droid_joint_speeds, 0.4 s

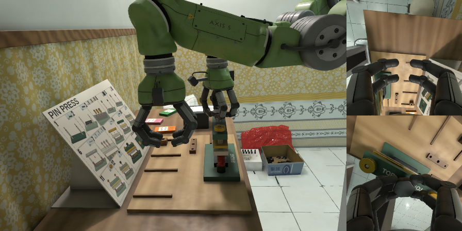R joints -34 -38 86 52 43 -124 137, 372 0 162, 0 0 -100, 51 -86 0, 22, tips 18 -20 129, 18 18 130, -18 17 130, -18 -18 130. L joints 8 -15 66 59 55 -142 -129, 487 255 196, 0 1 -100, 100 6 0, 20, tips 18 18 131, 18 -18 130, -18 -18 130, -18 18 130. Torso joints 810. Base. Camera 393 753 420, 14 -94 -31, -99 -12 -9

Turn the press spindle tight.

[0.00, -0.02, 0.06, -0.06, -0.04, 0.06, 0.89, 0.79, 0.000, -0.017, 0.005, 0.000, 0.024, 0.009, 0.000, 0.023, 0.008, 0.000, -0.024, 0.009, 0.00, 0.01, 0.00, -0.01, 0.00, 0.00, 0.00, 0.84, 0.000, 0.000, 0.000, 0.000, 0.000, 0.000, 0.000, 0.000, 0.000, 0.000, 0.000, 0.000, -0.001, 0.000, 0.000, 0.000]
